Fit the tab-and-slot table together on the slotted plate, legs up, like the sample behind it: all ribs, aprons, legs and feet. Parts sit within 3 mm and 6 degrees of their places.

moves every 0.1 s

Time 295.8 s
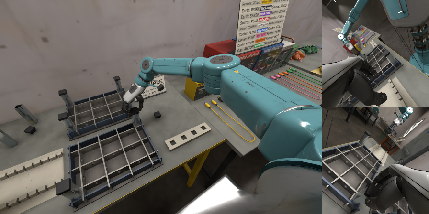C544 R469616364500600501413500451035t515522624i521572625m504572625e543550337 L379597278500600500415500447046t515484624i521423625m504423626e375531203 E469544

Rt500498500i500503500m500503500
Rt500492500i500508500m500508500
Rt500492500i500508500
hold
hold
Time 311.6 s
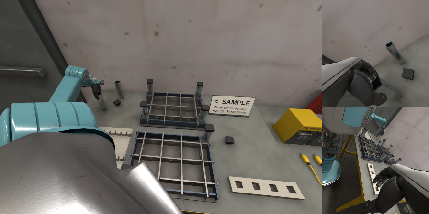C544 R633597237500600500436500577052t515513624i521580625m504580625e614539162 L409623402499600504526504404048t515485624i521422625m504422626e412588306 E551544

L500507500
hold
hold
Lt500497500i500503500m500503500
Lt500491500i500508500m500509500
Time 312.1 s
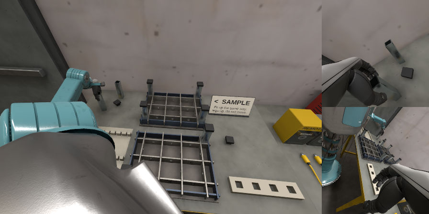C544 R633597237500600500436500577052t515513624i521580625m504580625e614539162 L409624402499600504526504403045t515483624i521423625m504423626e413588305 E551544

Lt500488500i500512500m500513500
Lt500489500i500512500m500513500
Lt500490500i500512500m500512500
Lt501498499i500502499m500502499
Lt502488496i499505497m501503497
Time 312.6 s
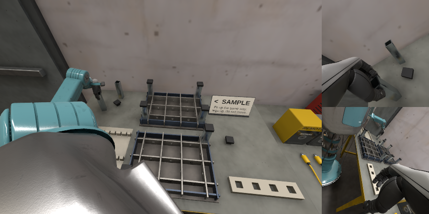C544 R633597237500600500436500577052t515513624i521580625m504580625e613539162 L409624402499600504526504403026t515476625i521435626m504435626e413588305 E551544

Lt502478493i499510496m501505496
Lt502477493i499513496m501507497
Lt502478493i500515496m500509497
hold
hold
L501494500
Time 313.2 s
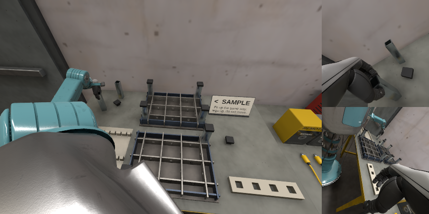C544 R633597237500600500436500577052t515513624i521580625m504580625e614539162 L409624402499600504526504404024t515474624i522434625m504434625e413588305 E551544

L502488499
L506481495500502500500
L512477490500505499500
L516481486501513498500
L518489484501521496500
